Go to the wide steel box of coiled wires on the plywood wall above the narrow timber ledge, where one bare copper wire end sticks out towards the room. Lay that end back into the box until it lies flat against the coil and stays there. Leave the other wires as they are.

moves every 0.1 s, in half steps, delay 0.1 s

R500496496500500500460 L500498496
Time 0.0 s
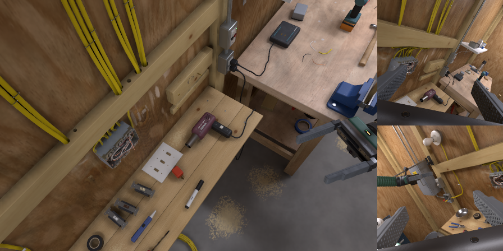C561 R562670314405507469471524593110e663703278 L443673254518513597596476486110e503637178

R489502497502502499460
R471508503502506496460
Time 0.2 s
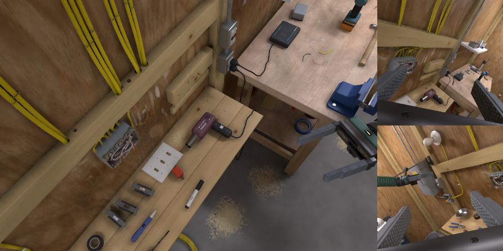C561 R561670314405507469471524593086e663703278 L443673254518514597596476486110e503637178

R448514507503510494460
R427522510504512491460
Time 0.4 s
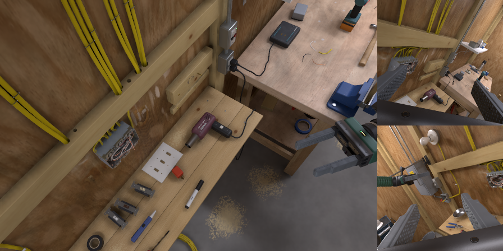C561 R556672316404510472475524594057e662701279 L443673254518514597596476486110e503637178

R410528516505516488460e484466516
R400532519505520485460e479458519
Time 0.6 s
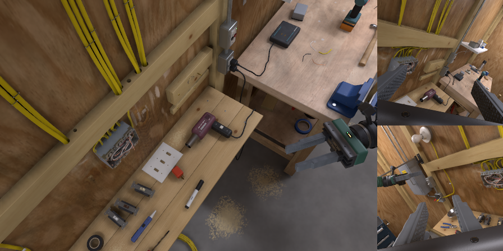C561 R547675317404514477481524595028e661698281 L443673254518514597596476486110e503637178

R395536519505520485472
R394536520505520485500
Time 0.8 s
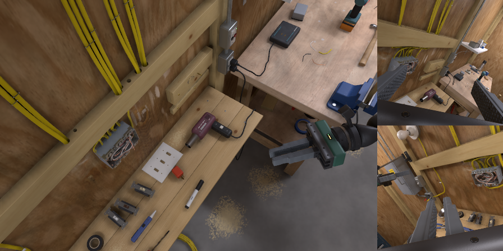C561 R536679320403520484489523597000e658692283 L443673254518514597596476486110e503637178

R395536522506522487500
R395538522506522487500
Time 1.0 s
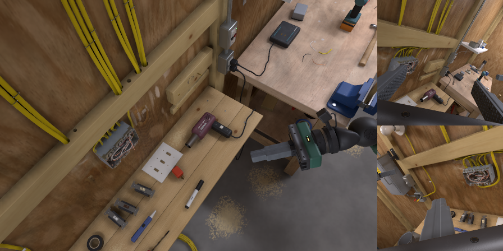C561 R524684322404525491497521598000e653685286 L443673254518514597596476486110e503637178

R396538524505522485500
R397538523505522485500
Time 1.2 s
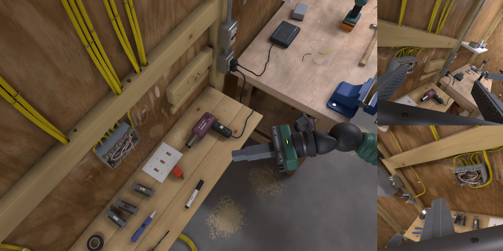C561 R513688325405530499505519598000e646676288 L443673254518514597596476486110e503637178

R398538524506522487500e411418515
R398540524506522487500e397418509
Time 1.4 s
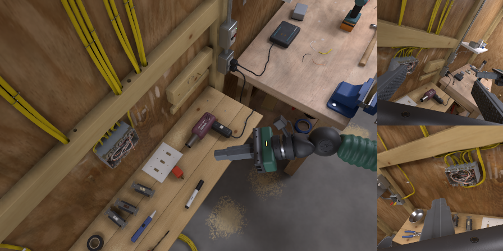C561 R502693328407535506513517598000e636668290 L443673254518514598596476486110e503637178

R399542526505522485500e379414499
R400544528505522485500e365418486
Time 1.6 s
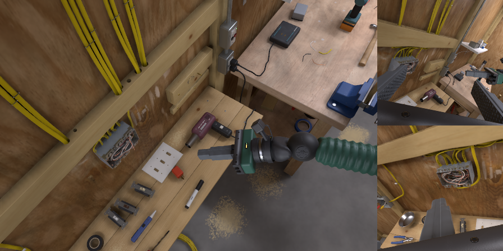C561 R491698331409540513521514597000e624660291 L443673254518514598596476486110e503636178

R401542530507522484500
R404542530507522484500
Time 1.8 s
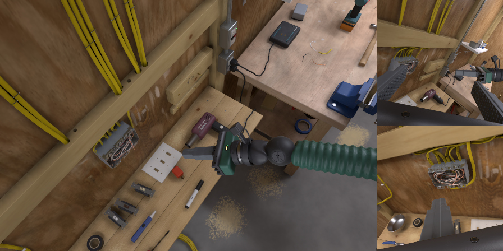C561 R480703334413545520528511595000e609653290 L442673254517514598596476486110e503637178

R410542532508522486500
R420540533507522489500
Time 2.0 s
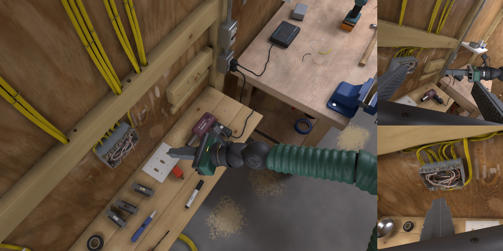C561 R470709338417549527535507593000e594649287 L442673254517514598596476486110e503637178

R432532530506518490500
R446528527506516490500
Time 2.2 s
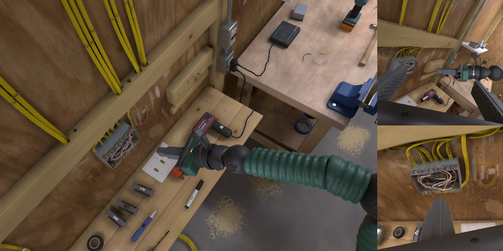C561 R462713341421551533541504591000e581649285 L442674254518513598596476486110e503637178

R461522520505512493500
R472516516504510495500
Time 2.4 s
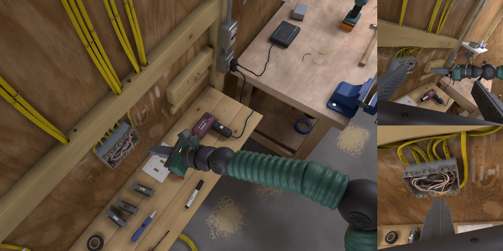C561 R457716344424553537545501589000e572650282 L442674254518513598596476486110e503637178

R485510511
R496502505502504499500
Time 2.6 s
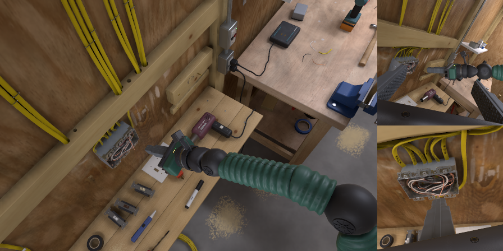C561 R455717345425554540547500588000e568650280 L442674254518513598596476486110e503637178

hold
hold
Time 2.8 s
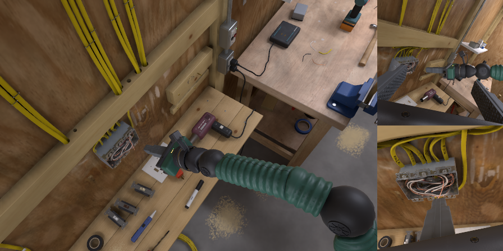C561 R455718345426554540548500588000e567650280 L442674254518514597596476486110e503637178

R503496498 L504496500
hold
hold
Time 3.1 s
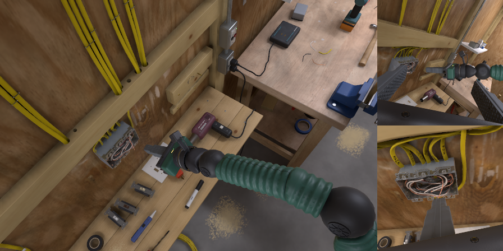C561 R455718345426554540548500588000e567650280 L442673254518513597596476486110e503637178

R506496499
hold
hold
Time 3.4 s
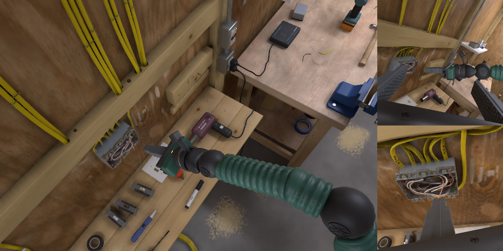C561 R455718345426554541548500588000e567650279 L442673254518513597596476486110e503637178

hold
R493512508
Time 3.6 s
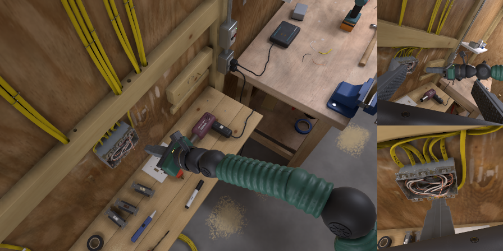C561 R455717345426554541548500588000e567650279 L442673254518513597596476486110e503637178

R482530520
R475542528
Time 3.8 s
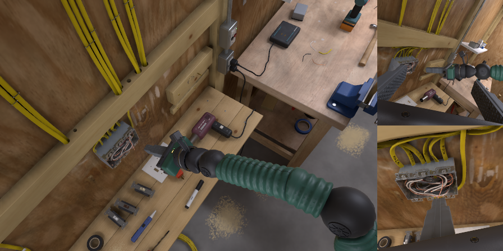C561 R454720346426554540548500588000e565653282 L442673254518513598596476486110e503637178

R471544530
R469540523500500500500
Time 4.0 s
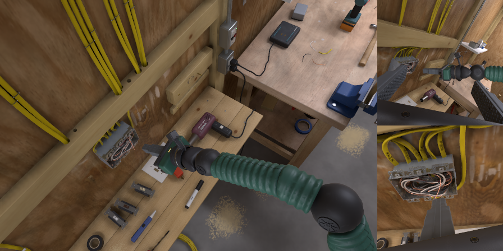C561 R450725349426554540548500588000e561657285 L442673254518514598596476486110e503637178

R471530514
R472518504
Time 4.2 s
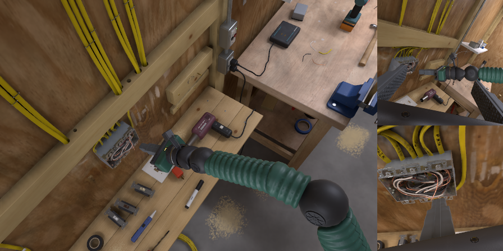C561 R447729352426554540548500588000e558661287 L442673254518514597596476486110e503637178

R475508496
R476500491
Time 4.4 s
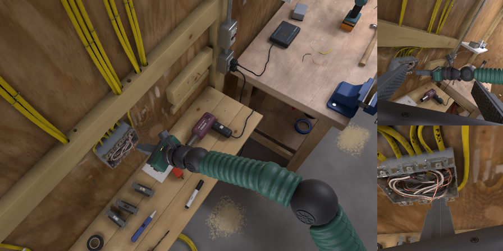C561 R443731352426554540548500588000e555663287 L442673254518514597596476486110e503637178

R478498490
R474498492e471512487
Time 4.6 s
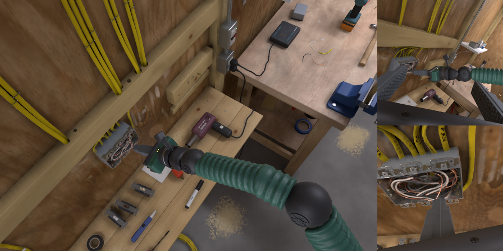C561 R441731351426554541548500588000e552664285 L443673254518513598596476486110e503637178

R474498494e472514488
R477498497e477516492
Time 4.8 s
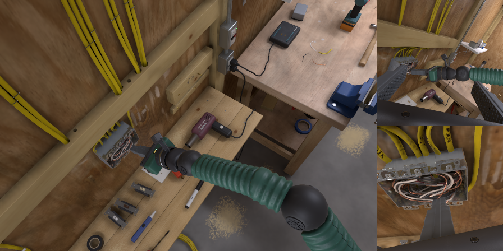C561 R439731351426554541548500588000e549665284 L443673254518514597596476486110e503636178

R481498499e482516497
R484498500e483516498
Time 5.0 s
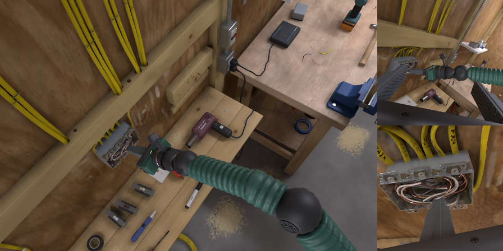C561 R436731351426554541548499588000e548666283 L442673254518514597596476486110e503637178

R487498501
R488498503
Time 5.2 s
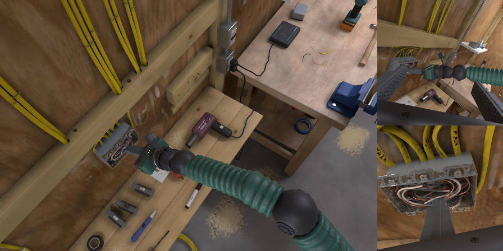C561 R435731351426554541548500588000e547667283 L443673254518514597596476486110e503637178

R488498503
hold
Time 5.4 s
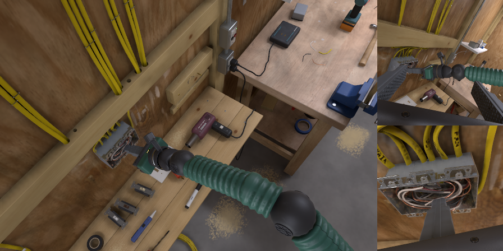C561 R434731352426554541548500588000e546668283 L443673254518514597596477486110e503637178

hold
R507494492
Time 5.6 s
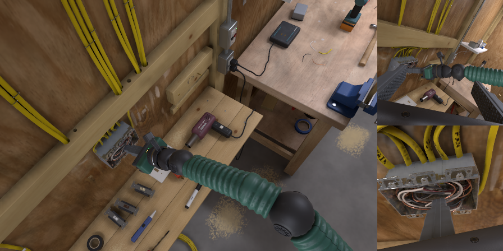C561 R434731352426554541548500588000e546668283 L443673254518514597596477486110e503637178

R524488481500498500540
R548476472500500500540
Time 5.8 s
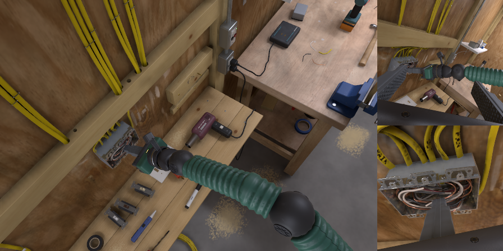C561 R435731350426554540548500588000e548665282 L442673254518514597596476486110e503637178

R566462462500500500540
R579452456500500500540
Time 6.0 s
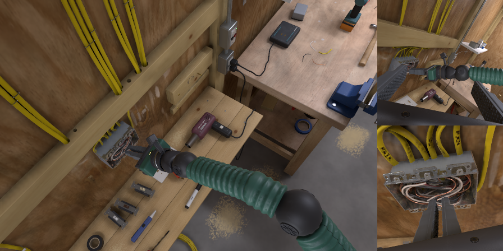C561 R440728347426554541548499588023e554658281 L442674254518514597596476486110e503637178

R582446457498500501540
R576448460498500501540
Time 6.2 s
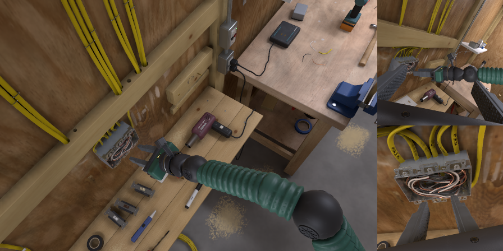C561 R448723343426554541548499588052e562651278 L442673254518513597596476486110e503637178

R568452465499498498540
R556460472499498498536
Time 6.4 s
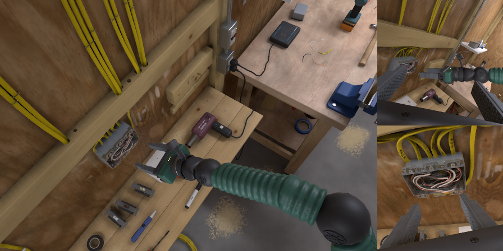C561 R456718339426553541548500588081e569646274 L442673254518513597596476486110e503637178

R542470480
R527480487
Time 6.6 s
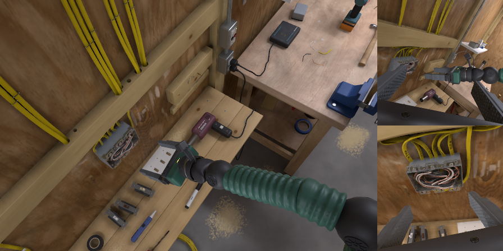C561 R461714336426553540548500588109e574644272 L442673254518513597596476486110e503637178

R517486493
R509492495
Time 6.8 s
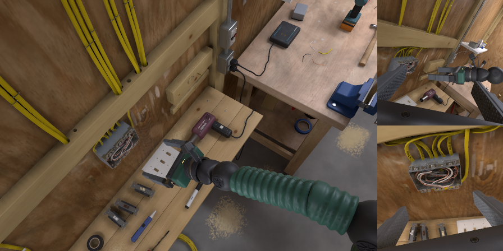C561 R463713335426554540548500588110e575643271 L442673254518513597596476486110e503637178

R506496499
hold
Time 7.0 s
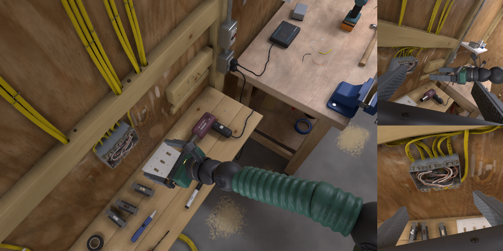C561 R464712334426554540547500588110e576642270 L442673254518513597596476486110e503637178

hold
hold
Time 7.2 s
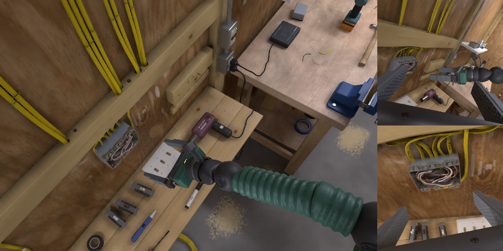C561 R464712335426554540548500588110e576642270 L442673254518514597596476486110e503637178

hold
hold
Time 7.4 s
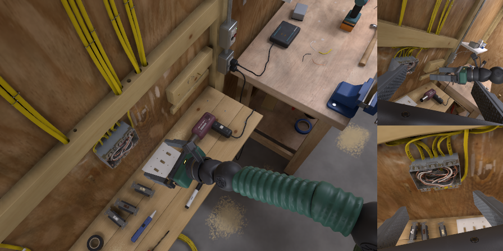C561 R464712335426554540547500588110e576642270 L442673254518513597596476486110e503637178

hold
hold
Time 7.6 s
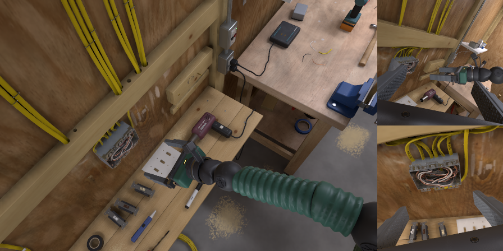C561 R464712335426554540547500588110e576642270 L442673254518513597596476486110e503637178

hold
hold
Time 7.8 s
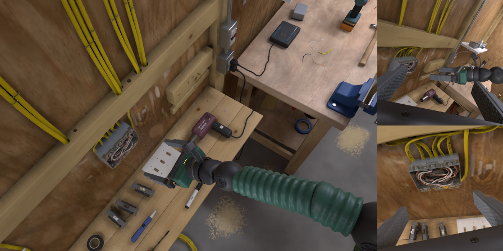C561 R464712335426554540547500588110e576642270 L442673254518513597596476486110e503637178

done
